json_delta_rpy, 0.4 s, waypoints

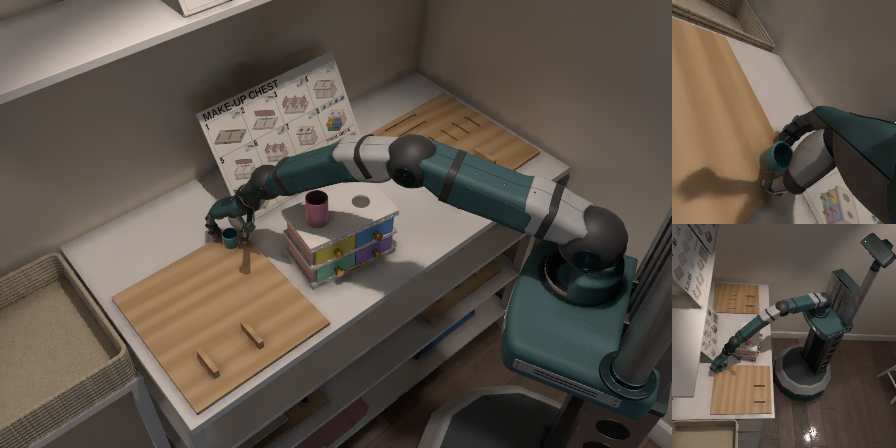R 821 43 817, 0 -2 -100, 100 6 0, 57, tips 15 11 124, 24 83 125, 6 83 126. Base. Camera 128 884 1980, 30 -62 -73, -90 -44 0

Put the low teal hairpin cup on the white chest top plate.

{"arm": {"position": {"x": 0.0, "y": 0.1, "z": 0.3}, "grip": 0.46, "thumb": {"thumb_x": 0.0, "thumb_y": 6.0, "thumb_z": 0.0}, "index": {"index_x": 0.0, "index_y": -7.2, "index_z": 0.0}, "middle": {"middle_x": 0.0, "middle_y": -7.7, "middle_z": 0.0}}}
